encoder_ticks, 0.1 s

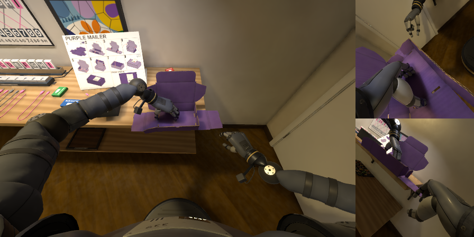R joints 8 72 -59 121 -67 -29 121, 435 -219 795, 55 28 -79, 70 35 62, 20, tips 15 22 124, 15 71 125, 6 43 74, -10 40 66, -21 39 59. L joints 65 31 -76 79 98 -60 -58, 549 59 816, 6 -1 -100, 8 100 -1, 78, tips 17 1 124, 19 -92 125, 4 -92 125, -12 -93 122, -28 -94 107. Torso joints 658. Base. Head 0 52. Camera 122 0 1362, 62 0 -79, 0 -100 0
2142,2864,1374,3427,1285,1716,3422,20,15,22,124,15,71,125,6,43,74,-10,40,66,-21,39,59,2786,2396,1178,2949,3160,1361,1392,78,17,1,124,19,-92,125,4,-92,125,-12,-93,122,-28,-94,107,658,0,0,2048,2049,2640

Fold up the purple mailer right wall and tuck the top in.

2108,2791,1378,3344,1128,1688,3524,19,14,23,124,15,71,125,6,43,74,-10,40,66,-21,40,60,2774,2391,1174,2931,3161,1363,1371,74,15,-2,125,21,-91,125,4,-91,125,-12,-93,122,-27,-94,108,657,0,0,2048,2047,2640
